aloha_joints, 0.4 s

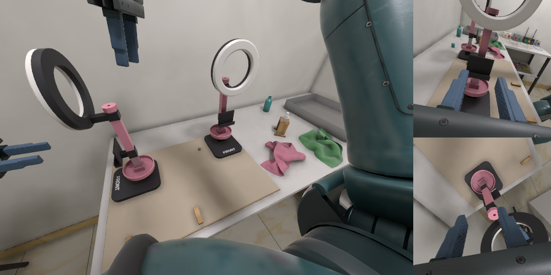R joints 140 4 -122 55 -28 95 155, 480 -14 407, -1 18 -98, -92 37 8, 44. L joints 46 58 -35 81 148 -81 102, 483 248 221, 1 -99 -11, -100 -1 0, 39. Torso joints 288. Base. Head -24 40. Camera 107 -34 466, 70 -31 -64, -40 -92 0
[0.807, 1.018, -0.618, 1.412, 2.584, -1.417, 1.780, 0.36, 2.448, 0.077, -2.129, 0.962, -0.483, 1.658, 2.706, 0.40, 0.288, 0.000, 0.000, 0.000, -0.412, 0.700]

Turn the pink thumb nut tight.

done
